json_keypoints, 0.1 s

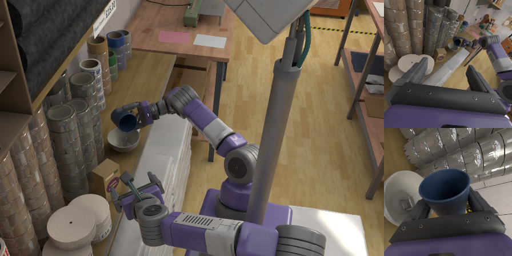R 584 -443 139, 82 55 -17, 25 -6 97, 83. L 296 112 409, 55 -73 -40, -74 -65 17, 94. Camera -26 795 1224, 19 -75 -63, -96 -28 4
{"right": {"points": [486.3, -508.6, 160.2, 571.4, -439.2, 89.5, 597.1, -445.9, 189.3]}, "left": {"points": [229.5, 199.9, 456.7, 253.6, 74.8, 419.0, 338.1, 148.9, 399.5]}}

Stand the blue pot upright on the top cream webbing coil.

{"right": {"points": [482.5, -500.8, 181.4, 563.2, -425.4, 112.9, 597.0, -444.0, 204.8]}, "left": {"points": [229.2, 199.7, 456.9, 253.3, 74.7, 419.1, 337.8, 148.8, 399.8]}}
